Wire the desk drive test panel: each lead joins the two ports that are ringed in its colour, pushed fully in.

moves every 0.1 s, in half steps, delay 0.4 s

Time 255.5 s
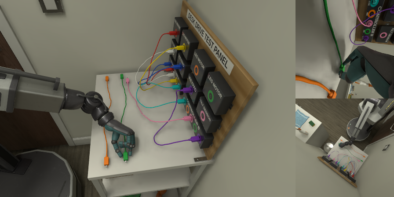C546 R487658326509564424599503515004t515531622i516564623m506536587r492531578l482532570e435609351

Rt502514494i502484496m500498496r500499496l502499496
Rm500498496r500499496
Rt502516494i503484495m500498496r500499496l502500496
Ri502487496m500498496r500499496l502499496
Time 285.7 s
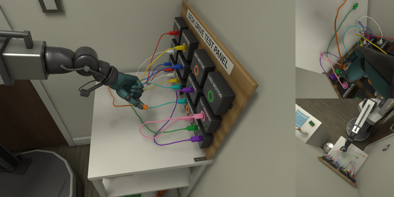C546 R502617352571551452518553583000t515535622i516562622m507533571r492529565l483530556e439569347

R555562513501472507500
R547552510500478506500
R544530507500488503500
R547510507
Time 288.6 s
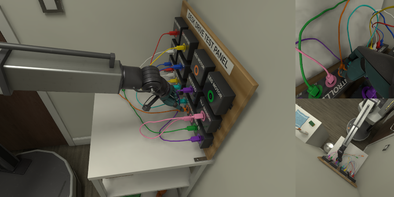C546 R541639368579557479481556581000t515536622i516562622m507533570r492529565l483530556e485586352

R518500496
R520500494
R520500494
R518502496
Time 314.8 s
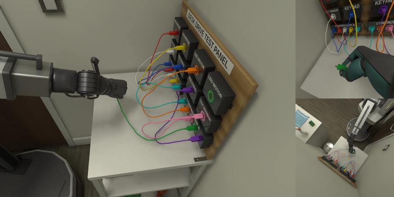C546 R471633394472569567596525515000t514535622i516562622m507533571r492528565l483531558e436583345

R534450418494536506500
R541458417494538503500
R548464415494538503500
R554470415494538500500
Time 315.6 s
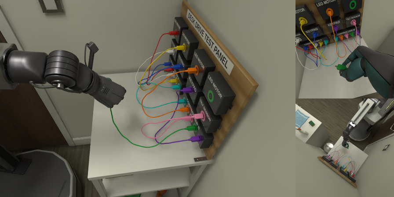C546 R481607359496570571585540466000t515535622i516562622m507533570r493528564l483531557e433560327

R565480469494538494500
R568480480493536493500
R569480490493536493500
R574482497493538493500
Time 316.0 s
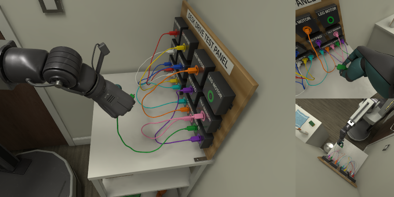C546 R491602345513573567575537446000t515535622i516562622m507533570r493528564l483531557e437555323

R579484503494538492500
R583484504494538492500
R586486504493536490500
R589488504492536492500
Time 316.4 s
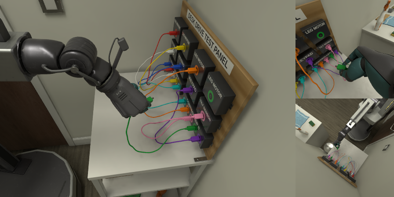C546 R507597339535575557557531424000t515535622i516562622m507533570r493528564l483531557e446552327

R583488504493532493500
R574488503496528493500
R558492501496524493500t503516494i502485496
R544494501496518496500t502510497i501491498l500500499
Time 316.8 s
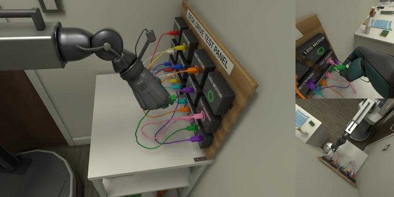C546 R525594339552575541536524410000t515535622i516562622m507533570r493528564l483531557e461551338

R523496500497510497500t502509497i501493498l501500500
R507498499r499501499l500500501
Rm500500501
hold
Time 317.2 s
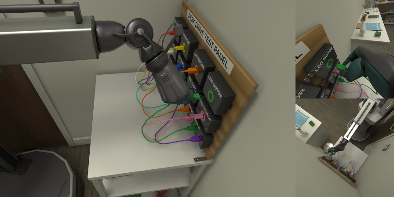C546 R540592339563573526518519403000t515535622i516562622m507533570r493528564l483531557e477551347

hold
hold
hold
R507500499500494506500
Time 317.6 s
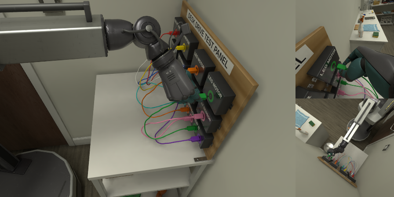C546 R543592339565573522513517402000t515535622i516563622m507533570r492529564l483531557e480551349

R513498499499490510500
R513498499499492510500
R510498499
R507500499
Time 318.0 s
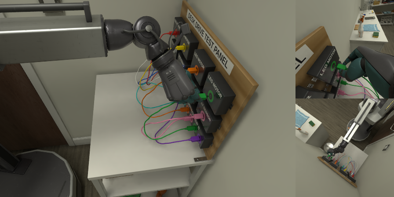C546 R543592340565573522514517402000t515535622i516563622m507533571r492529564l483531557e480551349

hold
Ri501490498
Rt502511496i502488497
Ri502489498
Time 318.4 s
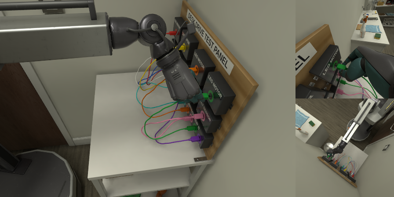C546 R545592340559577525518517403000t515535622i516563622m507533571r492529564l483531557e483550349

R504500499500500497500t502517493i503482495m500500501l501500502
R508500500t504525488i505473490
R511500503501502499500t505530485i506468487m501500500l501500501
R513500504t506532483i507465485m500500499l501500500
R514502506t507535480i508462482r500500498
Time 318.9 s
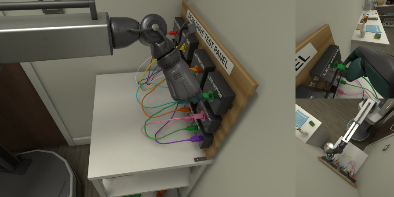C546 R546592340560577524518517403000t515535622i516563622m507533571r492529564l483531557e484550348

R514504506t507536478i508460480m500500499
R516504507t507534480i507463482m500500499
R517504508t507533482i507464484
Rt508531483i507464484
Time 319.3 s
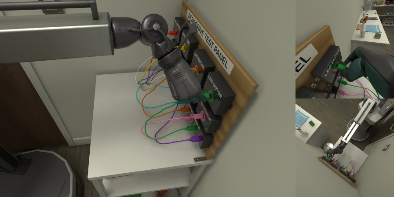C546 R547591340561576524516517403000t514537622i516562622m507533571r492529565l483531557e484550349

R514504508t508533481i507462483
hold
hold
R516504510
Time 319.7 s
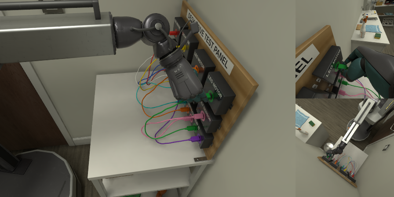C546 R547591340561576524516517403000t512539621i516564622m507533570r492529564l483531557e486550350

R518506513
hold
hold
hold
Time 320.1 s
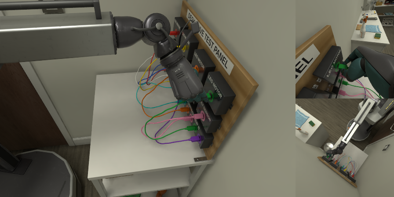C546 R548591340561576523516517403000t511539620i515564622m507533570r492529564l483531557e486550350

hold
hold
hold
hold
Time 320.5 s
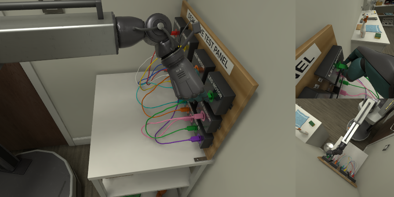C546 R549592341561576523516517403000t511539620i515564622m507533570r492529564l483531557e487550350

hold
R504502501t506524488i505472490
R499500496t502507497i501492498r500500499
R499500496t499500500i500501500r500500501l500500501
R499500496t499500500r499500500l499500500
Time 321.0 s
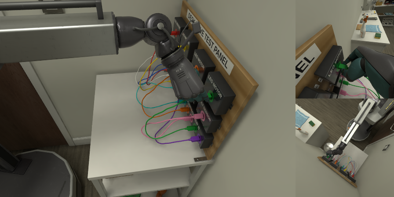C546 R549592341561576523516517403000t511539620i515564623m507533570r492529564l483531557e487550350

R497498494t499500499i500501500r500500499l500500499
R492494494t500500499r500500499l501500500
R480486492t500498499i500503500l501500500
R469478489500498500500t501495500i500504501m500500503r500500502l500500502
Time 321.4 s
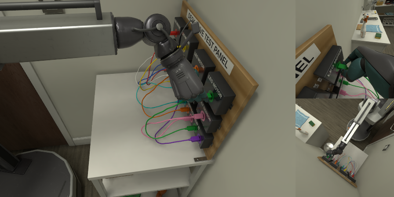C546 R548592341561576524516517403000t512538621i515565623m507533570r492529565l483531557e486550350

R456468496496488501500t502491500m500502505r499501507l500500504
R442458507492478503500t503493501m500502508r499501506l500500509
R428454513489470506500i500499500m499502511l500499508
R415456514487466507500t502497501i500499500r500501507l500501508
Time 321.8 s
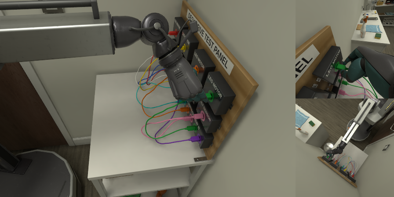C546 R547591340561576524517518403000t511536621i515567623m507533570r492529564l483531557e484549349

R407462511486464506500t501495501i500503500m499502507r500501506l500502505
R402468510486464506500t501492501i500507500m500501503r500501503l500502505
R401472511486464506500t500490500i499510500m500501503r500501502
R402476510487466507500t500488500i499511500
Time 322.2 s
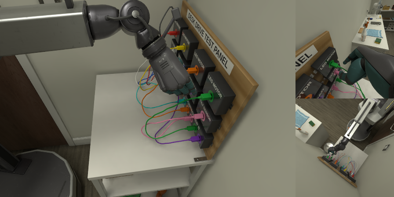C546 R534582341556578528530513405010t514528621i515570623m507535578r492530571l482531564e471542347

R412480509487470507500t500488500i500512499
R424482506489472506500t500488500i500511499
R441488503493478504500
R456490501494484503500l500500501
